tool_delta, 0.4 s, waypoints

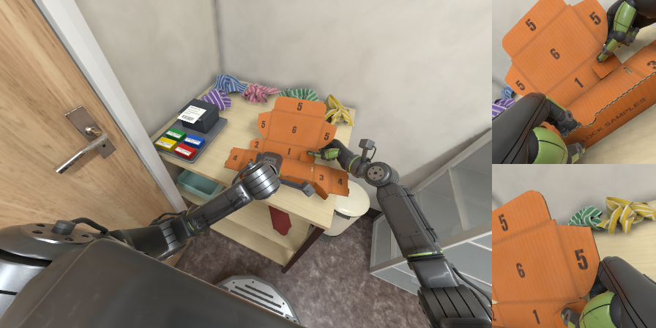R 229 493 452, -83 46 31, 35 1 94, 0, tips 17 38 123, 17 56 124, 6 45 63, -10 43 56, -22 42 51. L 84 505 355, 4 98 20, -29 20 -94, 0, tips 16 -41 124, 25 -52 126, 7 -53 124, -10 -40 64, -21 -39 57. Base. Camera 1334, 0 78 63, 100 0 0

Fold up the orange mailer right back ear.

R499497503511500494500t500499500i500501500m500499501r500500500l500500500 L500502505500500500500t505463479i493520490m498517490r500500495l500500497 B500500500
